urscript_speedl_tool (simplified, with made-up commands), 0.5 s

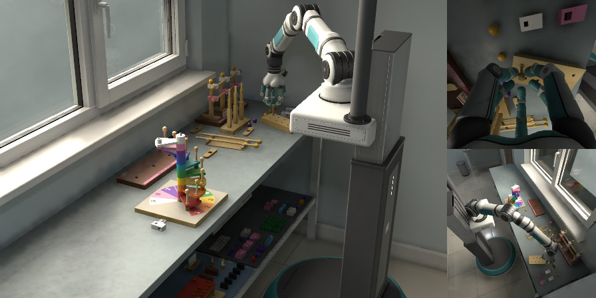R 232 1044 2829, 0 100 0, 0 0 -100, 29, tips 0 -22 147, 22 -7 147, 13 18 147, -14 19 147, -21 -7 147. Base. Camera 1865, 0 41 91, 100 0 0

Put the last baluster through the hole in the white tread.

speedl(in_tool([0.002, -0.001, 0.018, 0.00, 0.00, 0.00]), a=5)
rq_move(240)
set_thumb([0.000, 0.016, 0.000])
set_index([-0.013, 0.003, 0.000])
set_middle([-0.010, -0.014, 0.001])
set_ring([0.010, -0.014, 0.000])
set_little([0.014, 0.005, 0.001])
set_base([0.000, 0.000, 0.000])
